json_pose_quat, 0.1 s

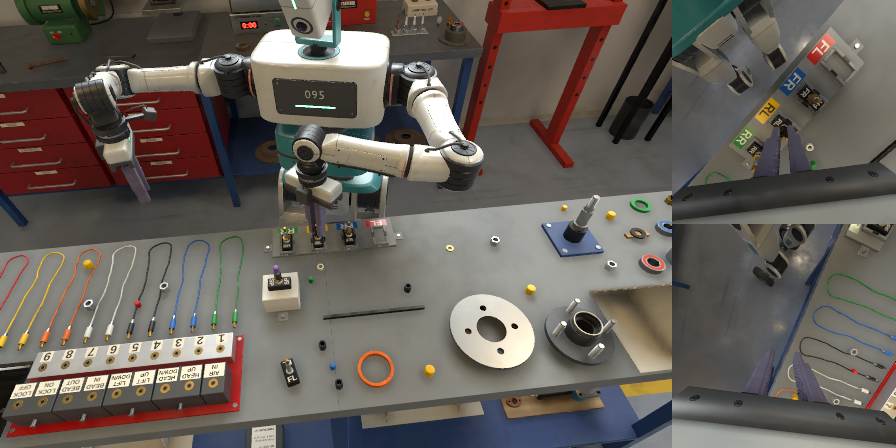R 359 -403 142, 0 0 -100, 88 48 0, 34. L 349 29 60, 0 0 -100, 43 90 0, 13. Base. Camera 1007 204 797, -67 -13 -73, -16 99 -3
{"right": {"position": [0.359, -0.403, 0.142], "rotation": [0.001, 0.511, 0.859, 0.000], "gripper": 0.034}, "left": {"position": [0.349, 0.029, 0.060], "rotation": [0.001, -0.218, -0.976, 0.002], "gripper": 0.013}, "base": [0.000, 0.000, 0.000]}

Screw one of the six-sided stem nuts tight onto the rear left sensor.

{"left": {"rotation": [0.002, -0.436, -0.900, 0.001], "gripper": 0.000}}
